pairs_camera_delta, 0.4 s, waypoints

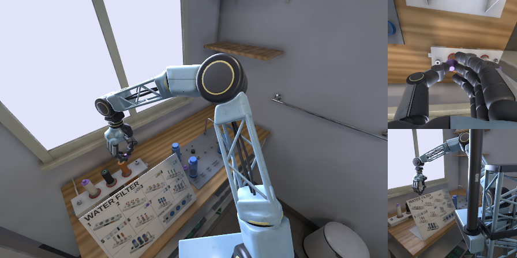R -353 126 753, -6 82 57, -69 38 -62, 10, tips 0 -19 176, 30 13 177, 0 15 178, -30 11 178. Base. Camera 1637, 0 -77 -64

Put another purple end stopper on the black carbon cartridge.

position x=-106 y=+39 z=-11 rotation rx=+0.0 ry=-3.3 rz=-2.1 grip=-10 thumb thumb_x=+0 thumb_y=+2 thumb_z=-1 index index_x=+0 index_y=+0 index_z=+0 middle middle_x=+0 middle_y=-3 middle_z=-1 ring ring_x=+0 ring_y=+0 ring_z=+0 | base forward=+0 left=+0 turn_left=+0.0
